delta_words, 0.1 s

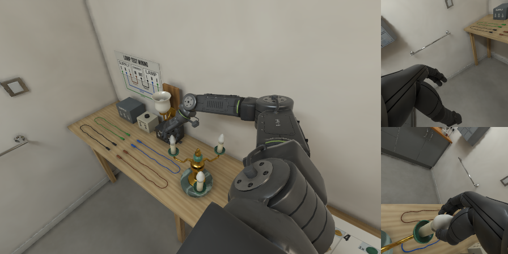R -80 530 516, 0 100 -1, -98 0 -19, 23, tips 9 22 104, 21 57 105, 5 58 105, -9 36 47, -18 35 43. L -461 497 -110, 17 96 22, 80 0 -60, 65, tips 13 -1 104, 20 -78 106, 5 -78 105, -8 -34 55, -18 -33 50. Base. Head -53 41. Camera 1595, 0 66 75, 100 0 0

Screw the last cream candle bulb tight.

R down 1 cw 2 close 15t509523492i497489497m500487495r500500500l500500500 L right 0 tipaway 0 close 1t500500500i500501500m500500500r500500500l500500500 B500500500
